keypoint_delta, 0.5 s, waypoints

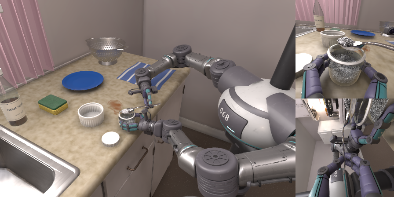R 23 409 564, 18 11 -98, 0 99 11, 0, tips 0 -5 96, 8 4 96, -8 3 96. L -57 460 542, -86 15 48, 49 0 87, 51, tips 0 33 95, 8 -30 96, -8 -30 96. Camera 485, 2 56 83, 100 -4 0

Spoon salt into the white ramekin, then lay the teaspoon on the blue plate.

R504509501499501500491500498t500513493i500490495m500492496 L500499500493501488507500512t500461485i500533491m500533491
